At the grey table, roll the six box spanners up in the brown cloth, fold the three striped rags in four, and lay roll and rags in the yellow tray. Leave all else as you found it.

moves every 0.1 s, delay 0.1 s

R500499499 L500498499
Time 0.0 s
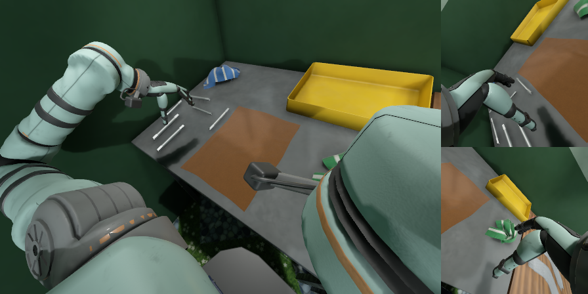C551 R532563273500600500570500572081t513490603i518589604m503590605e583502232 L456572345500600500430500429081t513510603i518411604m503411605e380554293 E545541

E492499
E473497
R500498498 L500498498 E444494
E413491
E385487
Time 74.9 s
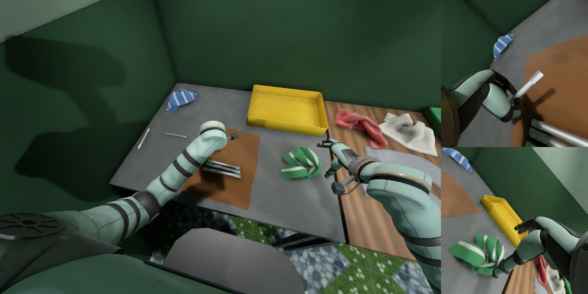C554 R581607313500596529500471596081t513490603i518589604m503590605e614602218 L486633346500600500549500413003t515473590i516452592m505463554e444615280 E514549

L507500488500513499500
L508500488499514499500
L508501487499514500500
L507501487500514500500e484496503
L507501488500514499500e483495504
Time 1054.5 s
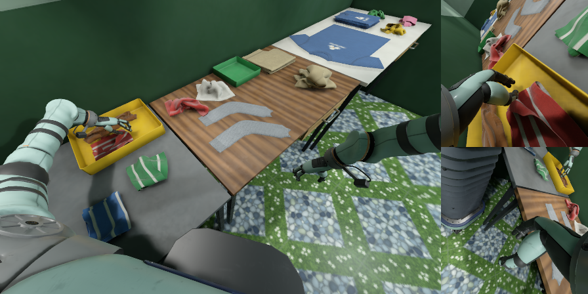C555 R575632307523597494406524526053t513507604i518572606m503572605e605521273 L384633366497600500427497432024t514450598i518414605m504413605e385579282 E514549

L508479497502493500500
L508480497502494500500
L507482498502495500500e491490490
L506487498502496500500
L504491498501497500500
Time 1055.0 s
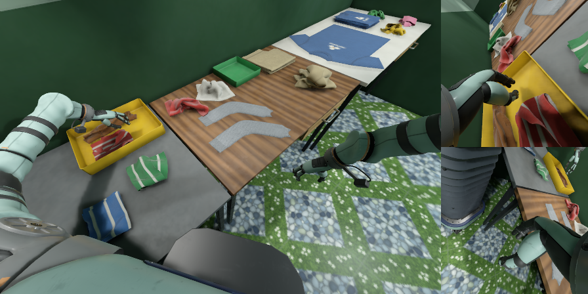C555 R575631307523597494406524526053t513507604i518572606m503572605e605521273 L387624365496600503434499425024t514450598i518414605m504413605e380575276 E514549

hold
hold
hold
L500498497499498500500
L499499496498496501500
L497501494495493502500
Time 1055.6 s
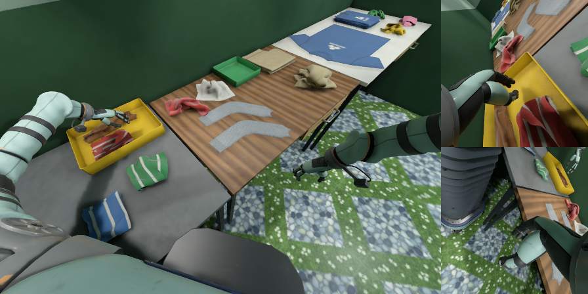C555 R575631307523597494406524526053t513507604i518572606m503572605e605521273 L388623365496600502437499423024t514450598i518414605m504413605e378574275 E514549

L496502491493490502500
L495502490492488502500
L494502489491487503500
L494502489490487503500
L494503488490487503500
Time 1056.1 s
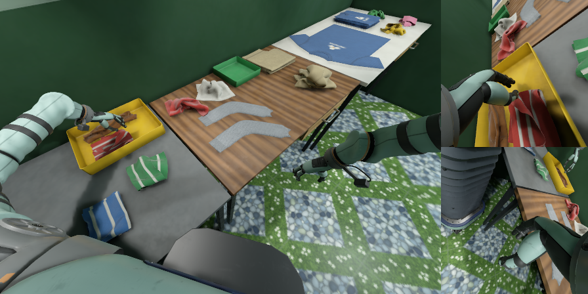C555 R575631307523597494406524526053t513507604i518572606m503572605e606521273 L385625360493599488453486413024t514450598i518414605m504413605e376569274 E514549

L494503488490487503500
L494503489490487503500
L494504490491487503500
L495504491492488503500
L497504493494491502500
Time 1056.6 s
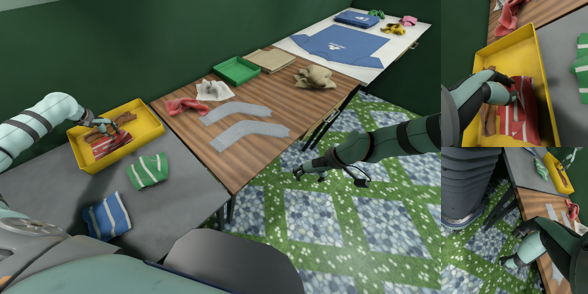C555 R575631307523597494406524526053t513507604i518572606m503572605e605521273 L381628354493594467478467408024t514450598i518414605m504413605e376565275 E514549

L499506495496494501500
L500508496497496501500
L500509498499498501500
L501509499500498500500
L502509499
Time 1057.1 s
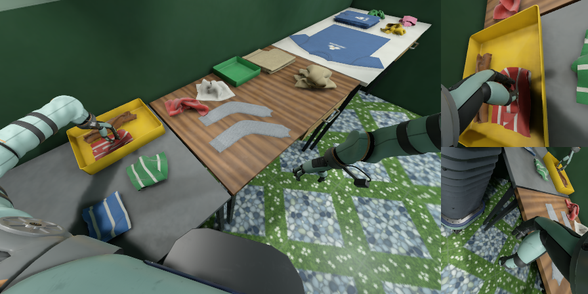C555 R575631307523597494406524526053t513507604i518572606m503572605e605521273 L380633352495591460489459409024t514450598i518414605m504413605e377566277 E514549

L501508498501499500500
L501506498501499500500
L501504499500499500500
L501502499
L501500499
